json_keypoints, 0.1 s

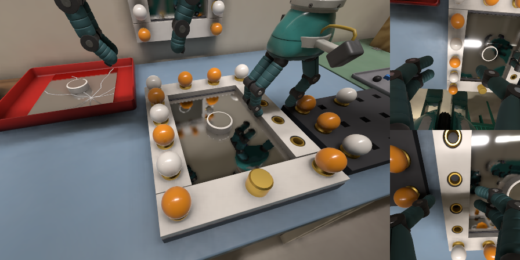R 416 -202 52, 0 0 -100, -11 99 0, 59, tips 0 -39 146, 12 37 146, -12 37 146. L 406 14 171, 0 0 -100, 12 -99 0, 64, tips 0 41 145, 12 -40 146, -12 -40 146. Base. Head -9 46. Camera 187 -13 241, 69 -11 -72, -16 -99 0
{"right": {"points": [416.2, -201.7, 172.2, 420.0, -241.0, 52.2, 411.4, -162.3, 52.2], "thumb": [0.0, -39.0, 145.7], "index": [11.5, 37.3, 146.1], "middle": [-11.5, 37.2, 146.3]}, "left": {"points": [405.4, 13.8, 291.4, 410.6, -27.7, 171.4, 400.9, 55.6, 171.4], "thumb": [0.0, 40.8, 145.0], "index": [11.5, -40.3, 146.5], "middle": [-11.5, -40.1, 146.5]}, "base": [0.0, 0.0, 0.000], "head": [-0.160, 0.799]}

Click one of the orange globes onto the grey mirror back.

{"right": {"points": [416.4, -200.8, 196.2, 419.5, -233.5, 76.2, 412.3, -167.9, 76.2], "thumb": [0.0, -36.0, 145.7], "index": [11.5, 34.3, 147.1], "middle": [-11.5, 34.2, 147.2]}, "left": {"points": [405.2, 14.1, 291.4, 410.6, -27.9, 171.4, 400.8, 55.9, 171.3], "thumb": [0.0, 41.0, 145.0], "index": [11.5, -40.8, 146.5], "middle": [-11.5, -40.6, 146.4]}, "base": [-0.1, -0.1, 0.000]}
